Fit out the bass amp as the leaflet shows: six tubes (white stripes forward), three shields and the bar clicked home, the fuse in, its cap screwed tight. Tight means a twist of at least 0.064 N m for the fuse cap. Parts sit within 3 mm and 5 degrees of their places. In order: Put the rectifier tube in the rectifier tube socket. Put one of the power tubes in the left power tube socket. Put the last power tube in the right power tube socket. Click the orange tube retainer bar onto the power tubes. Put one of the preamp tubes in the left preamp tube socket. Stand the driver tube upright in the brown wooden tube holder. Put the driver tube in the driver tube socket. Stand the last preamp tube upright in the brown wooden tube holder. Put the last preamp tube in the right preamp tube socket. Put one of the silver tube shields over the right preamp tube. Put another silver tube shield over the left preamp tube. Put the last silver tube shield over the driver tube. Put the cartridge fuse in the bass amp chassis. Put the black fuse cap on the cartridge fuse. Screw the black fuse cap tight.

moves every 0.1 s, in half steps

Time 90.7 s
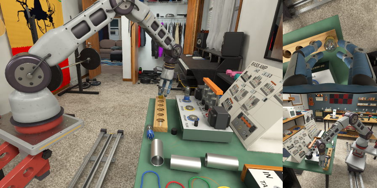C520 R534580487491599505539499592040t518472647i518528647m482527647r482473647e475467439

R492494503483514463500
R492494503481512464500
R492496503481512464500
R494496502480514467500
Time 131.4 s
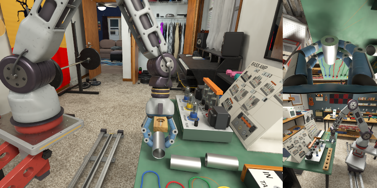C520 R518583369500598479600498491033t518475646i518525646m482525646r482475646e464443386

R529466530532510489500
R533460535535510486500
R535458534535510486500
R534456533536510488500
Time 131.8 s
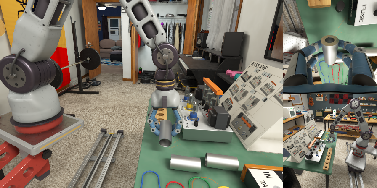C520 R524575377508600501598492483033t518475646i518525646m482525646r482475646e459440384

R536458530538510487500
R536458530537510485500
R535458528537510485500
R534458524538510487500
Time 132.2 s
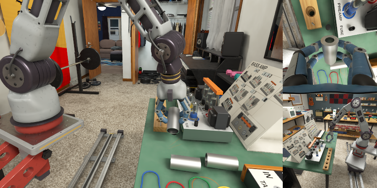C520 R531566383518595524596488474033t518475646i518525646m482525646r482475646e456438380

R533460522538510487500
R533462522536510488500
R533462522536510488500
R534462520537512485500
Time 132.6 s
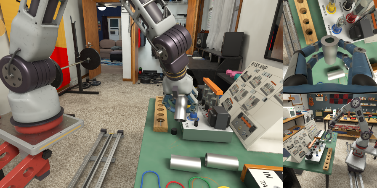C520 R539558389529585545593488464033t518475646i518525646m482525646r482475646e455439377

R532462521537512485500
R532464521537510485500
R532466521538510487500
R531470521538510487500
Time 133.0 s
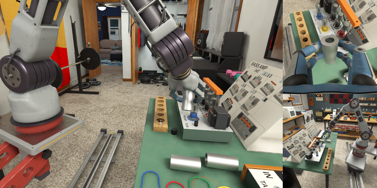C520 R546550393540567562588489454033t518476646i518525646m482525646r482475646e457440374

R529474524536510488500
R528478526535510486500
R527484531536510488500
R524494538536510488500
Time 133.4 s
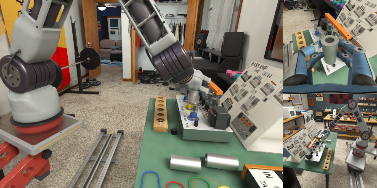C520 R552544399550546573584494446033t518476646i518525646m482525646r482475646e462444372

R521502543532510489500
R514512535525508492500
R508518523515506495500
R502514512
